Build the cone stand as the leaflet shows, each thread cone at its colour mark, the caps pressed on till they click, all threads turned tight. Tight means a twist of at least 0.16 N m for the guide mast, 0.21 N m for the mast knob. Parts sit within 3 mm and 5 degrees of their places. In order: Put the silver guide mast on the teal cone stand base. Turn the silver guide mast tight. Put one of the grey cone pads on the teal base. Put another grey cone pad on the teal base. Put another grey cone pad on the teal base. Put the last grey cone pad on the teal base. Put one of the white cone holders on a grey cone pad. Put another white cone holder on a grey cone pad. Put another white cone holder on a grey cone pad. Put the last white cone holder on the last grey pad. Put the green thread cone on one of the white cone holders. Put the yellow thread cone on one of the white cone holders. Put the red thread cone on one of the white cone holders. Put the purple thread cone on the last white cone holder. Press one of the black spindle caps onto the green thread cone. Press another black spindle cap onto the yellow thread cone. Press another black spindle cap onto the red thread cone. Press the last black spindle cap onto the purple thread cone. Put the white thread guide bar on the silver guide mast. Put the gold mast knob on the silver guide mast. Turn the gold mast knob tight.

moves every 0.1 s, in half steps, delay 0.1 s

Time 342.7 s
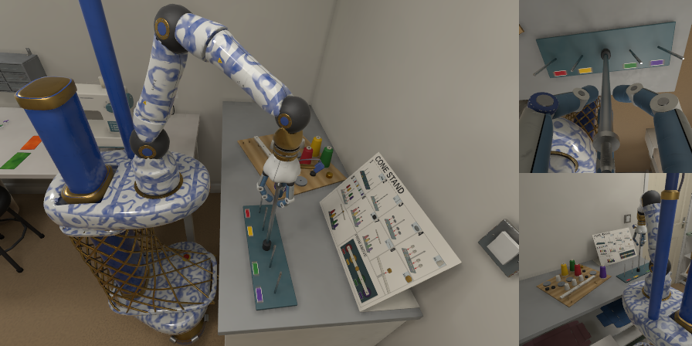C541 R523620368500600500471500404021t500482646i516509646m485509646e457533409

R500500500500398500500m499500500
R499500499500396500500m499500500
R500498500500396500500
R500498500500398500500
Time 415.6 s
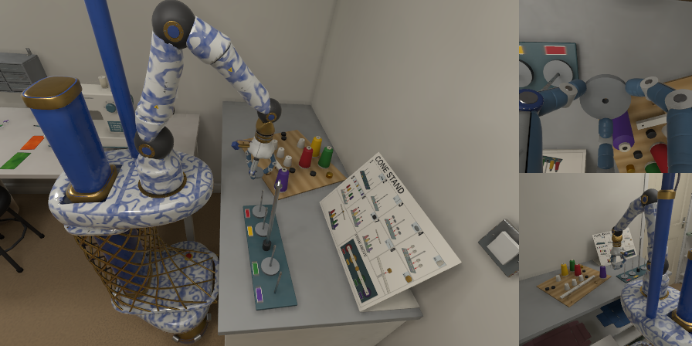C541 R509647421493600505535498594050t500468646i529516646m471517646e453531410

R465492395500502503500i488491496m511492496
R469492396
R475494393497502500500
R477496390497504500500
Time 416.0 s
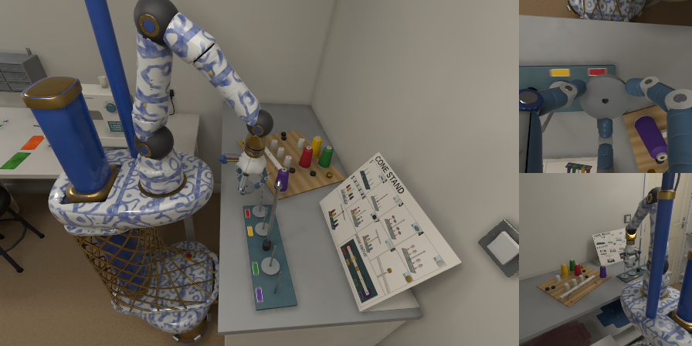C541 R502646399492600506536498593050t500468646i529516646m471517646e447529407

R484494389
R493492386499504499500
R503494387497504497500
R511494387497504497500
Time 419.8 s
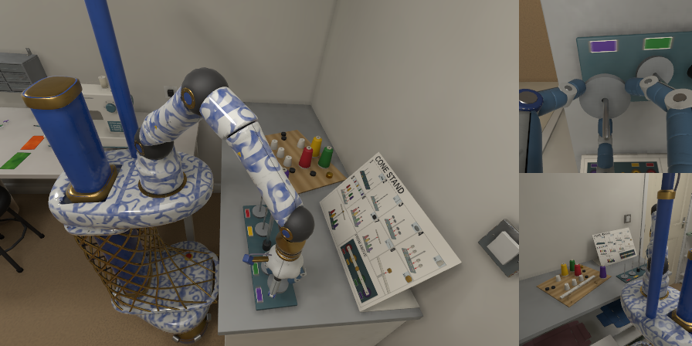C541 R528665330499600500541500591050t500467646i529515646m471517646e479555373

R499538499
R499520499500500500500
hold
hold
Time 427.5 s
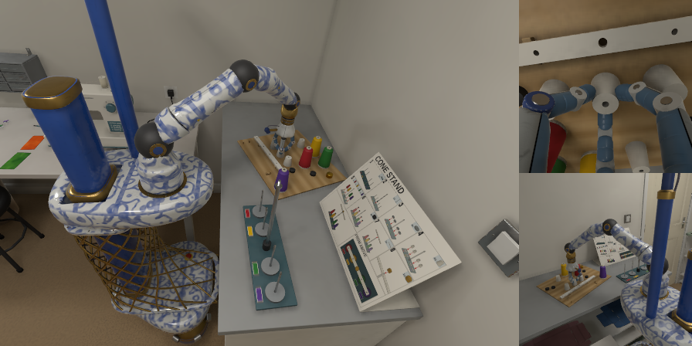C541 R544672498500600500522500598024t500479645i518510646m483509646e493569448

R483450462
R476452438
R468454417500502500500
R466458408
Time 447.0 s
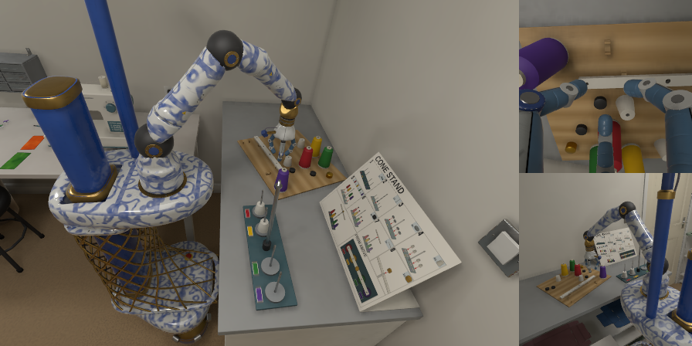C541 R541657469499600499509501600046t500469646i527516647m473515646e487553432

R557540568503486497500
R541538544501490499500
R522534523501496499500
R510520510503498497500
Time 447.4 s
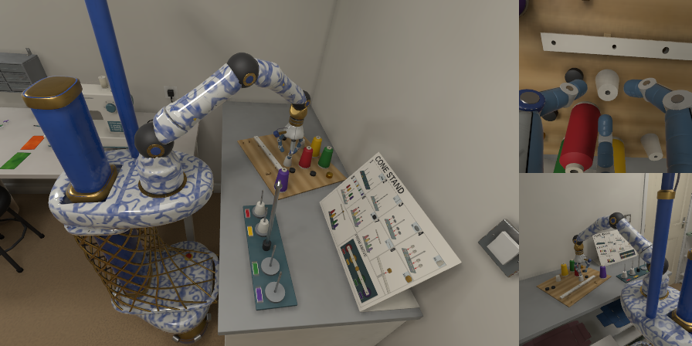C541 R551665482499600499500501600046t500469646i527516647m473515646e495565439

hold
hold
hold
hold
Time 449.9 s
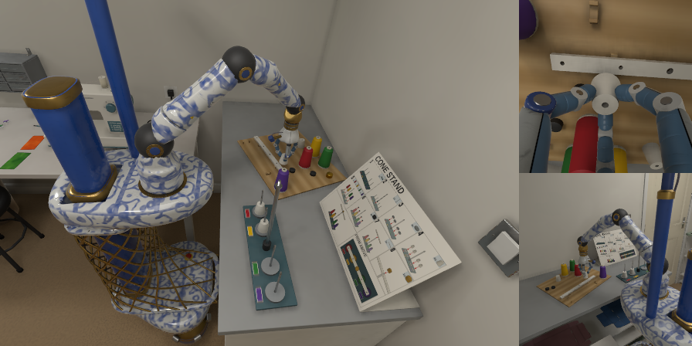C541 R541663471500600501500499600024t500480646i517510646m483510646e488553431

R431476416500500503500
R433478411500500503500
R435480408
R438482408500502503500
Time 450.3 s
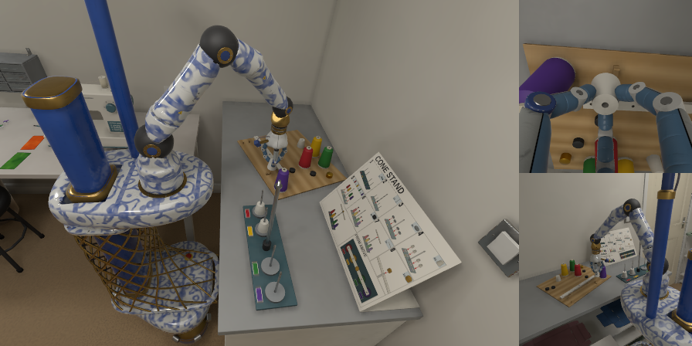C541 R526659453500600502500498600024t500480646i517510646m483510646e475541420

R442484407
R445484404502502504500
R449486399
R453486398
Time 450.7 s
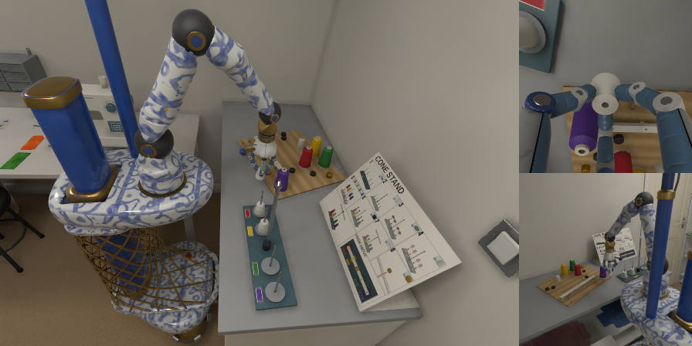C541 R514655432499600503501497600024t500480646i517510646m483510646e462534412

R458486396500502503500i489493495
R460488396500504503500
R466488393500504503500
R470486395499504501500
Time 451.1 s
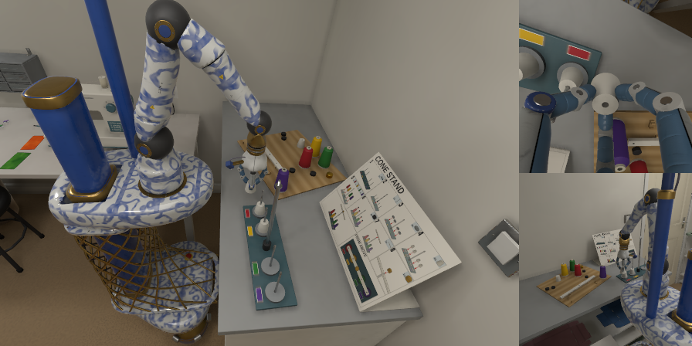C541 R505653410498600504503496600024t500480646i518510646m483510646e451530407

R475486393500506500500
R480486393500506500500
R489484390499506501500
R494484390499508501500
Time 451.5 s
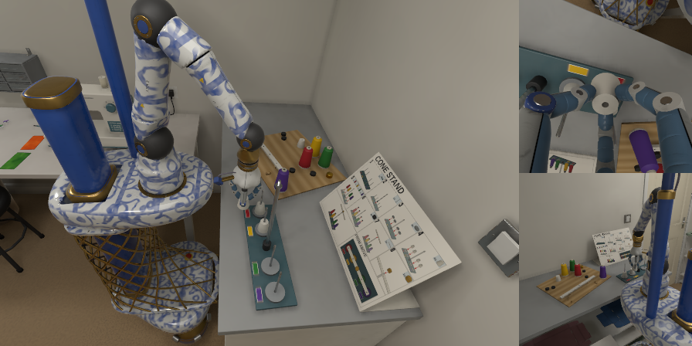C541 R501649387498600505508495600024t500480646i518510646m483510646e447530403

R503480390499510499500
R513476391499510499500
R527474396497510500500
R543472405496510499500
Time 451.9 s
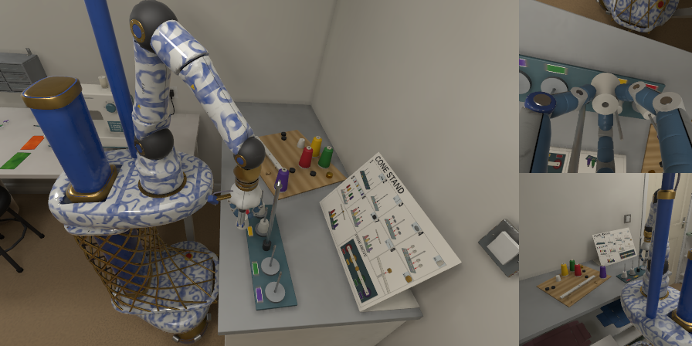C541 R503645364499600505515495599024t500480646i518510646m483510646e451531396

R563470422494510497500
R578468441494510497500
R584474464494508500500
R579482481494506500500
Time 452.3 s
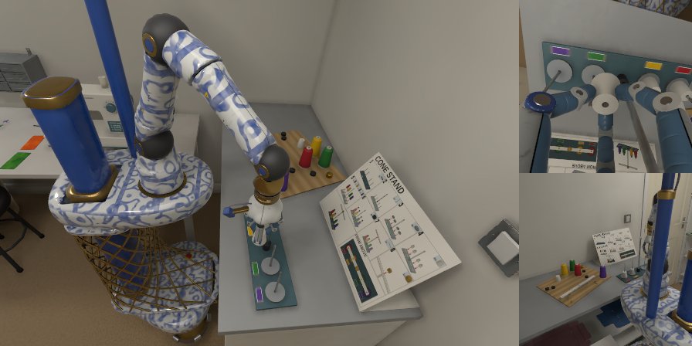C541 R518638351499600502522498598024t500480646i518510646m483510646e460536390

R556498493496504499500m511492494
R530510498
R510510501499502499500
R503504500
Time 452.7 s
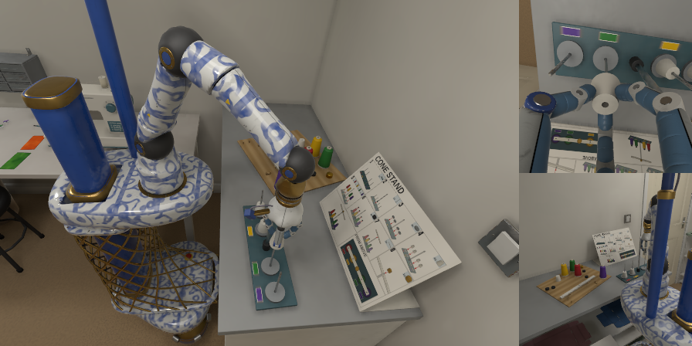C541 R526639350500600500524500597024t500480646i518510646m483510646e465539388

hold
hold
R497502500
R496504502
R496506502
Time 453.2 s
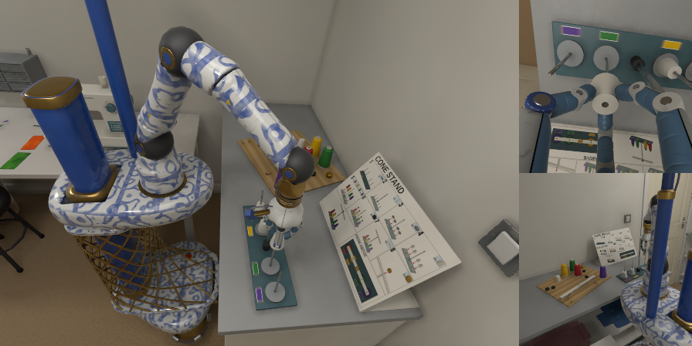C541 R526640350500600500524500597024t500480646i518510646m483510646e465539388

R496508502
R497510500
R497510500
R500510500
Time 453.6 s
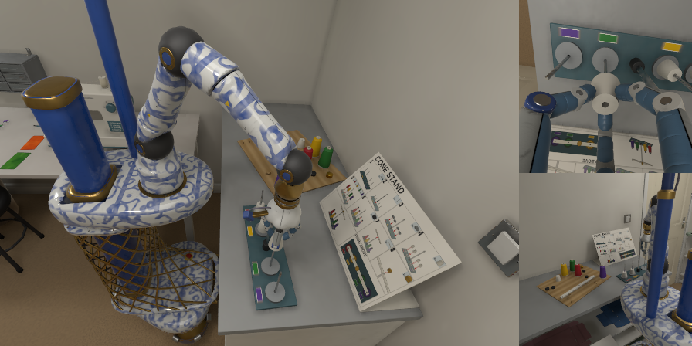C541 R525641350500600500524500597024t500480646i518510646m483510646e465539388

R500510500
R500508500
hold
hold
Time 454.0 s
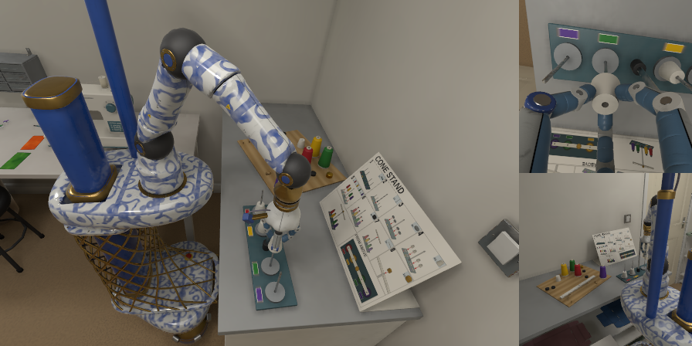C541 R525643350500600500524500597024t500480646i518510646m483510646e466539387

hold
R500524500
R500550500
R500566500
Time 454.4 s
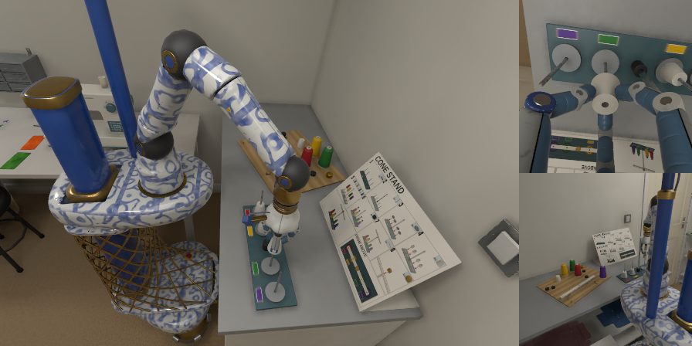C541 R525649350500600500524500597024t500480646i518510646m483510646e468541386

R500568500
R500570500
R500568500
R500558500
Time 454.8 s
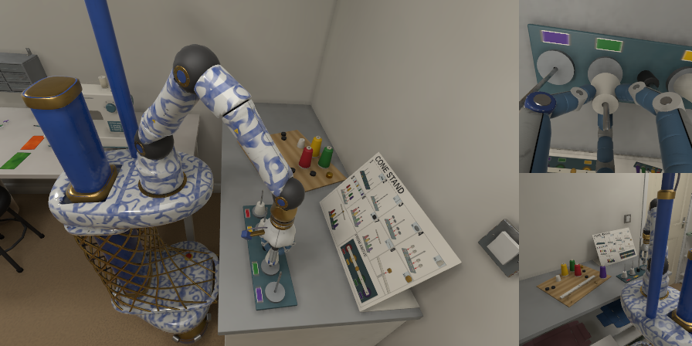C541 R525664350500600500524500597024t500480646i518510646m483510646e474546382

R500544500
R500524500
R500508500
hold
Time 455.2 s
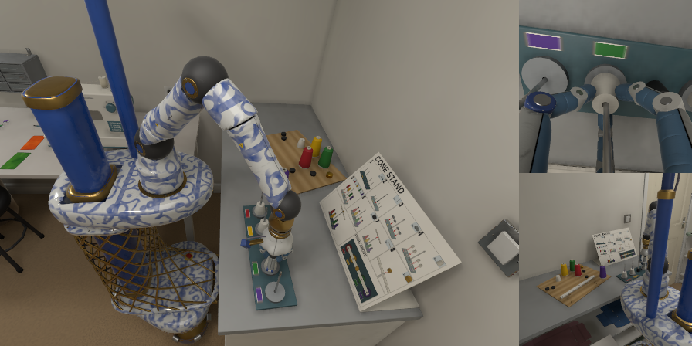C541 R525670350500600500524500597024t500480646i518510646m483510646e477549380

hold
Rt500505498i495496498m506496497
Rt500499500i499500500m501500500
Ri501500500m499500500
Rt500499500i501501500m499501500
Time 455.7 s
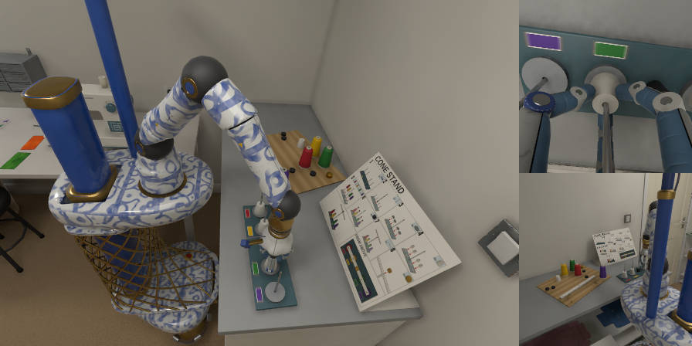C541 R525670350500600500524500597028t500478646i519511646m481511646e477549380

Rt500498500i502501500m498501500
Rt500497500i502501500m498501500
Rt500492500i507504500m493504500
Rm493504500
Rt500495500i505503500
hold
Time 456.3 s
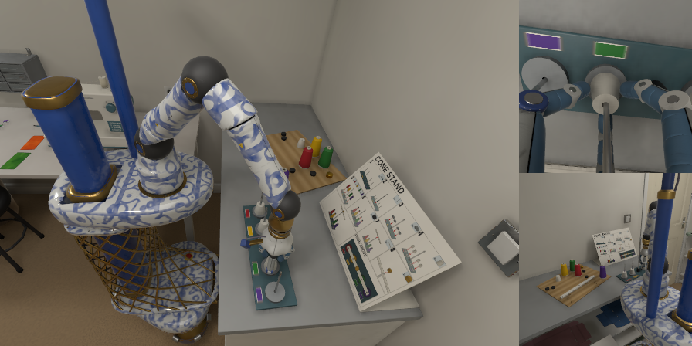C541 R525670350500600500524500597043t500470646i525514646m475514646e477549380

R494490503t500499500
R485474505501500499500
R472464509504500498500
R458464512507502498500
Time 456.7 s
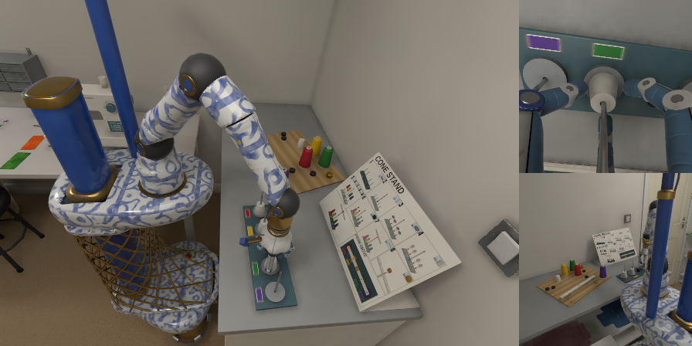C541 R523666351501600501524499597046t500469646i527515646m473515646e472545381

R444464521508502497500
R427460530511502494500
R419462542513502495500
R422468553513500498500
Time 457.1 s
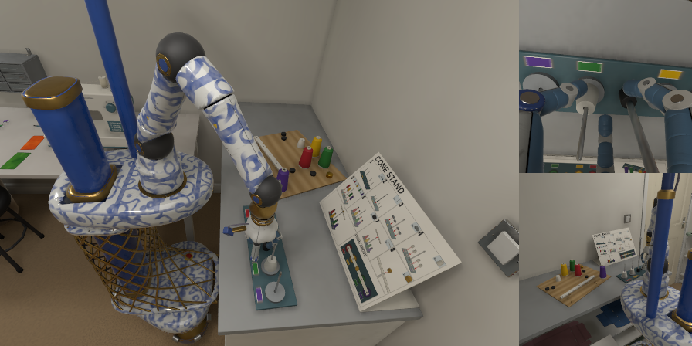C541 R510658357504600507526492596046t500469646i527515646m473515646e458537386

R435476568508500500500
R449486586507498501500
R465494601
R483500608503498503500
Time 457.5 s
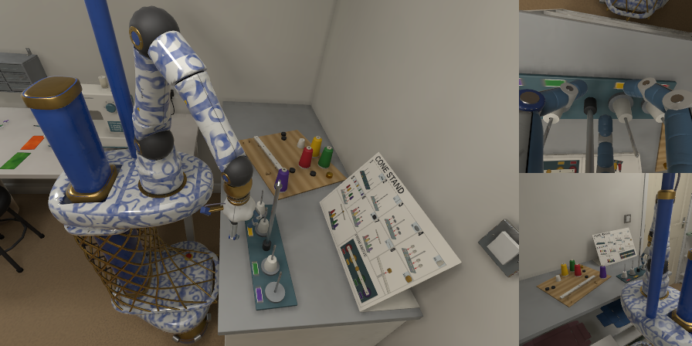C541 R497654373506599512525487596046t500469646i527515646m473515646e448531397

R500504610501496501500
R514506610501496501500
R524506608500496500500
R530506605500496500500
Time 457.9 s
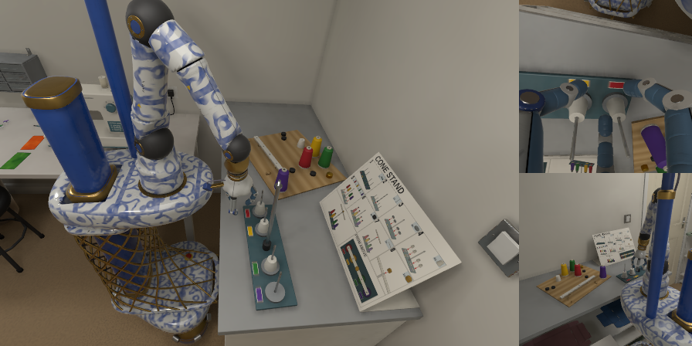C541 R498655396504599512523487596046t500469646i527515646m473515646e446529404

R535504605500496500500
R540504604500496500500
R544506605501496499500
R547506605
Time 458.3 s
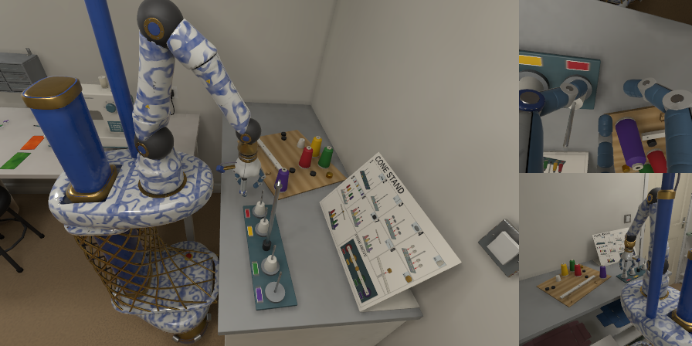C541 R506656418504599510520489597046t500469646i527515646m473515646e453531407

R548504603500498497500
R552504602
R554506600500498497500
R555506599501500496500
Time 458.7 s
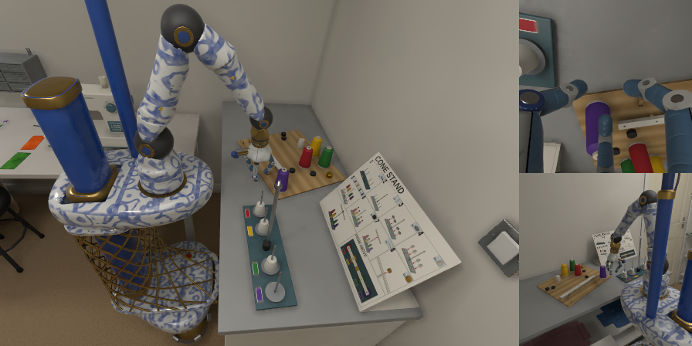C541 R516657440505599510519490598046t500469646i527515646m473515646e465535413

R555504599501500496500
R556504598501500496500
R558506596501500496500
R559506597503500494500
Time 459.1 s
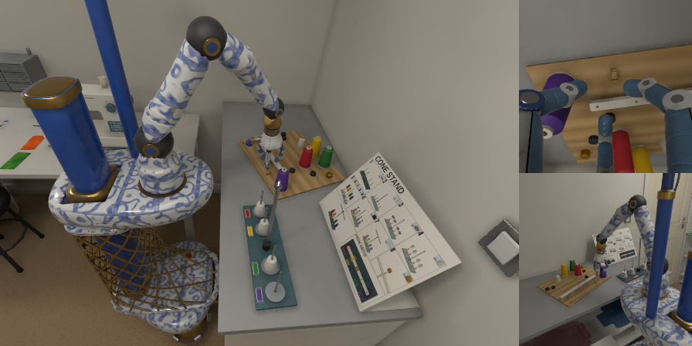C541 R529658460507599509519490598046t500469646i527515646m473515646e476542423

R561504596503500494500
R562506595501500493500
R562506595501500493500
R562506592503502494500
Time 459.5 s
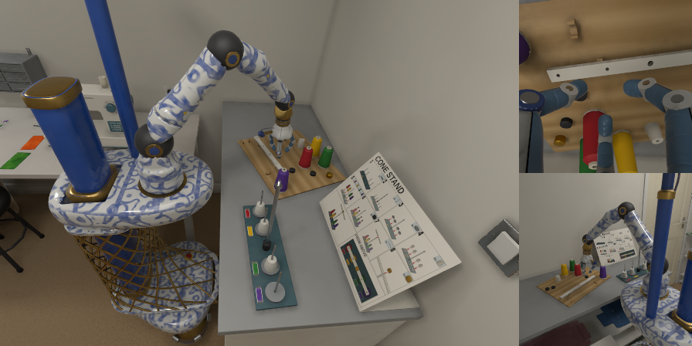C541 R542659480510599509518489598046t500469646i527515646m473515646e485552434

R562506592504502493500
R565508592503502491500
R565508592503502491500
R565510592505502491500
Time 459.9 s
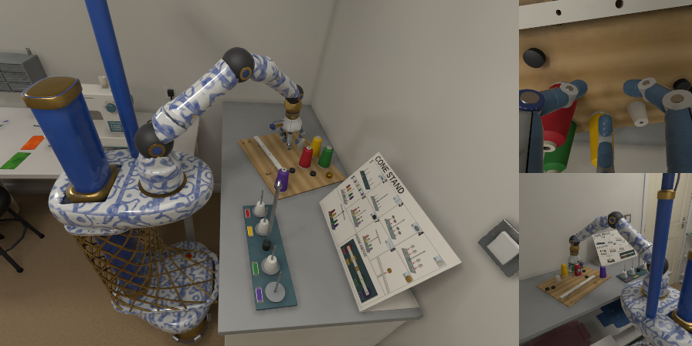C541 R556661500514599510519487597046t500469646i527515646m473515646e492567447

R563510587505500491500
R560512582504500490500
R548518565
R529524542503502494500
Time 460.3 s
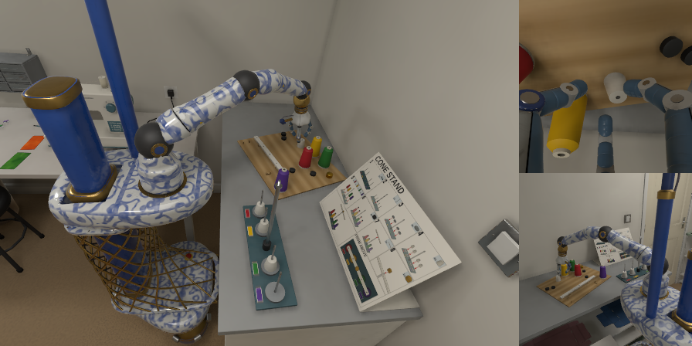C541 R568663518519598512519484597046t500469646i527515646m473515646e496590459

R515520519
R507510507
hold
hold
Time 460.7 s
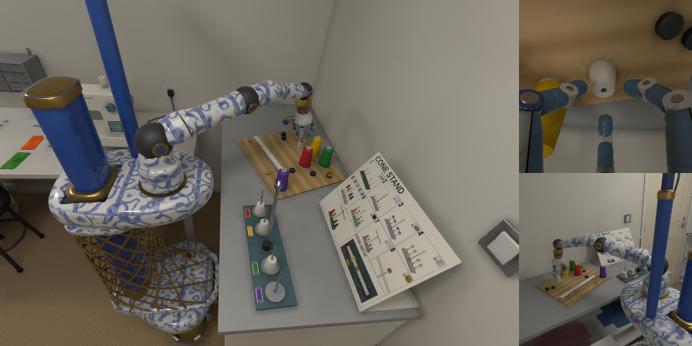C541 R571666522520597513519483597046t500469646i527515646m473515646e497597461

hold
hold
R503514500501500499500
R506528500
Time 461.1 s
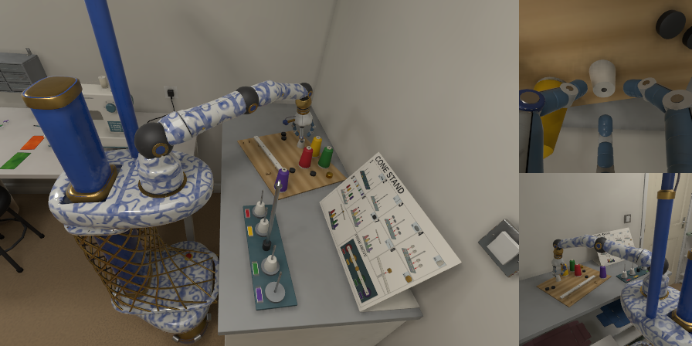C541 R571666522521597513519483597046t500469646i527515646m473515646e497596461

R504532498
R501526499
R500516500
hold
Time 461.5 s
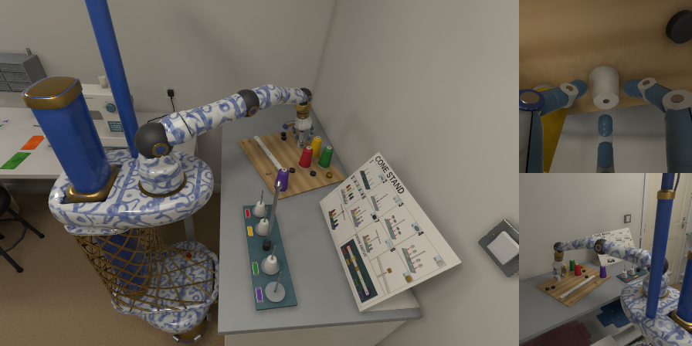C541 R572673522521597513519483597046t500469646i527515646m473515646e497600462

hold
hold
Rt500502500i498499500m502499500
Rt500508500i493496500m506496500
Rt500511500i490494500m509495500
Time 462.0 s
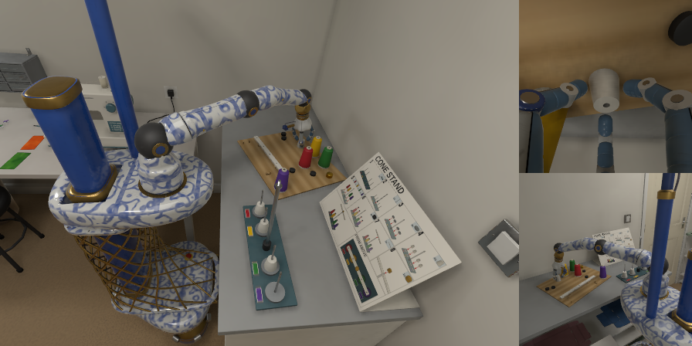C541 R572673522521597513519482597044t500470646i526515646m474515646e497600462

Rt500510500i491495500m509495500
Rt500503499i496498498m504498499
Rt500506497i491495496m509495496
Rt500510495i487492493m513492493
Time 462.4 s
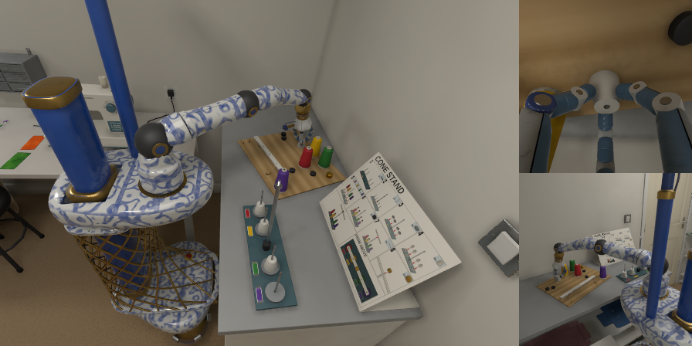C541 R572673522521597513519482597027t500479646i519510646m481511646e497600462

Ri487493494m512493494
R499496499
R497476492
R494454480
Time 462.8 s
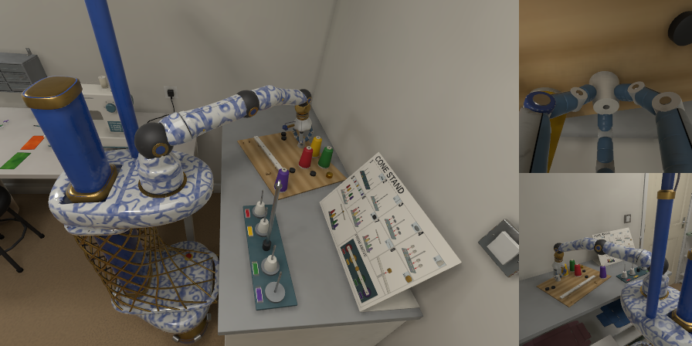C541 R572672522521597513519483597024t500480646i517509646m482510645e497597461

R483440457499500504500
R473436430496502507500
R469436413495504509500
R469440407496504510500
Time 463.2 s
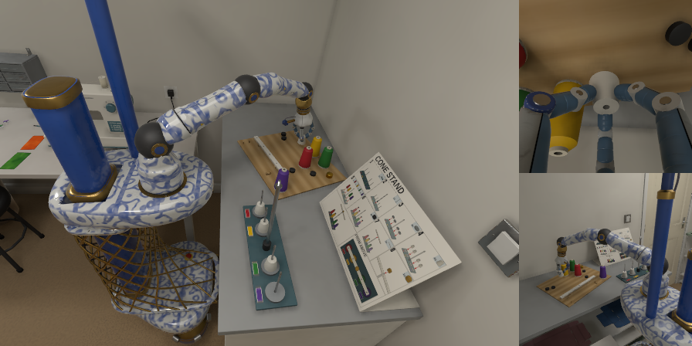C541 R568660510519597512521484596024t500480645i517509646m482510645e495575451

R471444403496504510500
R472446402496504510500
R476450400495504509500
R479454400495502509500
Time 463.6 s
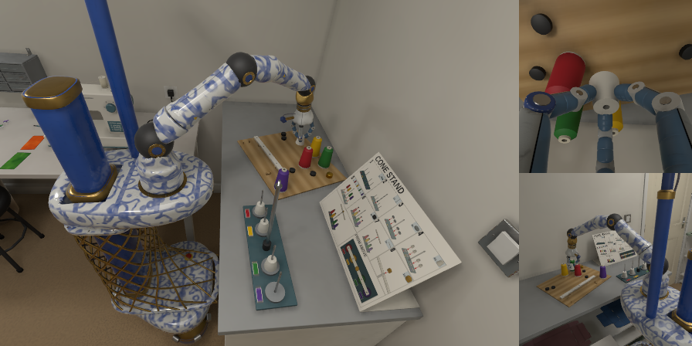C541 R561648490514599510525487596024t500480645i517509646m482510645e490558437

R480456396496502507500
R482458394496504507500
R484460394496504507500
R486462396497504506500
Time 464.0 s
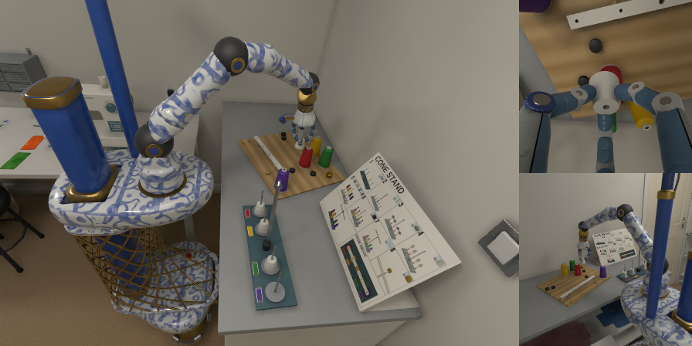C541 R557639468510599507528491596024t500480646i517509646m482510645e483548425

R486464393497504506500
R487466391497504506500
R489468390499504504500
R489470390499504504500
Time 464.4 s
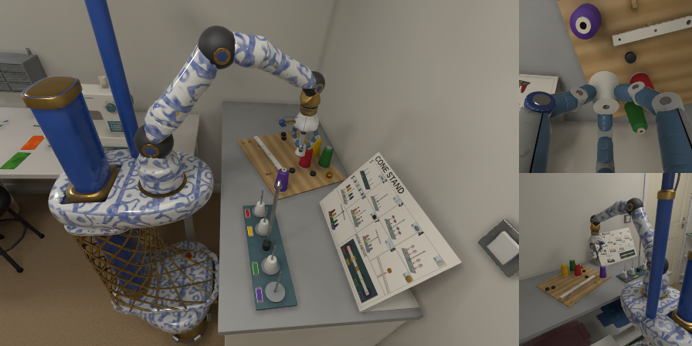C541 R554631445507600506531492595024t500480645i517509646m482510645e476541415

R487470391497504503500
R490472391497504503500
R489476390499504501500
R490478389500504500500
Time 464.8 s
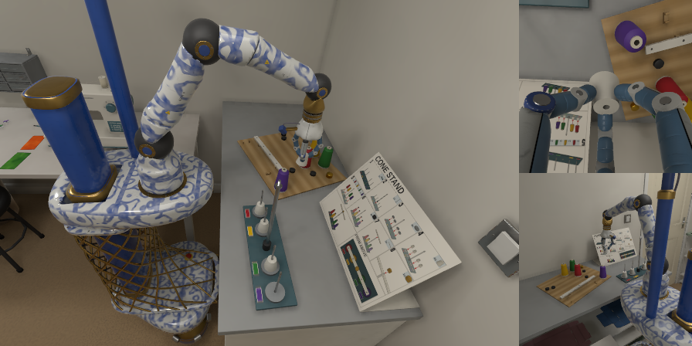C541 R551625421506600505534493594024t500480645i517509646m482510645e470537407

R489482390500504500500
R489484390
R489488387500504500500
R486492387499504499500
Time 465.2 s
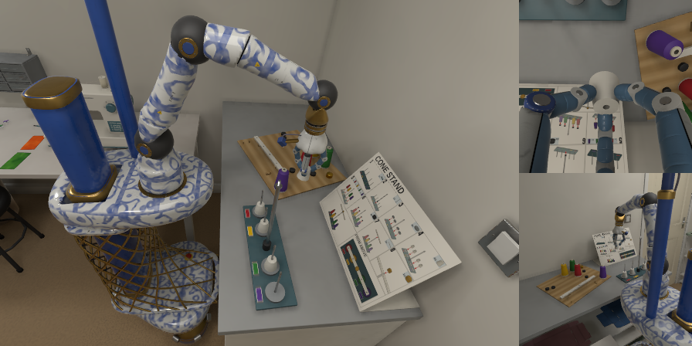C541 R548622397506600506536493593024t500480646i517509646m482510645e466536401

R483498387500504497500
R483502390500504497500
R480508390501504496500
R477514393501502493500
